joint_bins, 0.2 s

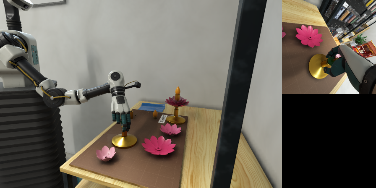R joints 37 16 70 -23 -99 74, 525 -463 86, -1 1 -100, 2 -100 -1, 33, tips 14 23 124, 24 71 126, 6 72 125, -10 41 61, -22 40 55. Torso joints 387. Base. Camera 414 -1097 407, 27 93 -26, 96 -28 1

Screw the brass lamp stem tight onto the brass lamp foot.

103 145 166 170 155 67 89 128 128 128 128 128 128 128 128 128 128 128 129 128 128 129 128 128 128 128
